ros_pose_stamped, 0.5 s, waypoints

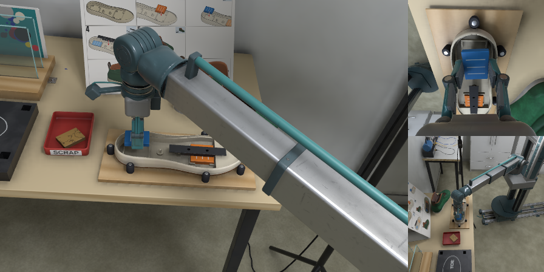R 759 541 871, 0 0 -100, 99 -12 0, 41. Camera 117 595 1509, 68 -22 -69, -20 -97 12
pose: {position: {x: 0.7589, y: 0.5415, z: 0.8712}, orientation: {x: -0.748, y: -0.664, z: 0.001, w: 0.001}}
gripper: {position: 0.0407}

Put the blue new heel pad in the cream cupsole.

pose: {position: {x: 0.7548, y: 0.5425, z: 0.8523}, orientation: {x: -0.766, y: -0.642, z: 0.000, w: 0.000}}
gripper: {position: 0.0316}
